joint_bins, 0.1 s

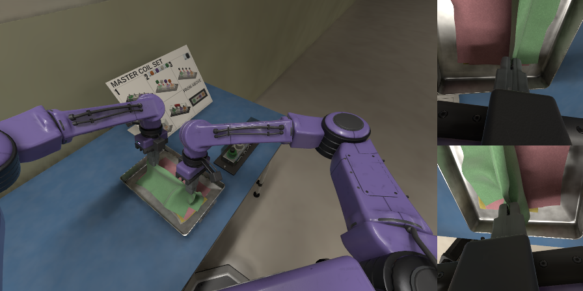R joints 89 26 86 104 -52 -91 61, 402 15 80, -18 21 -96, 64 -71 -28, 2. L joints 110 16 52 75 -29 -100 -61, 537 135 78, -20 20 -96, -64 72 28, 2. Torso joints 748. Base. Head -12 50. Camera 126 -17 610, 63 -13 -77, -21 -98 0

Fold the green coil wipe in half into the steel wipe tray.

125 130 128 125 129 129 122 0 123 121 127 117 132 123 128 2 128 128 128 128 128 128
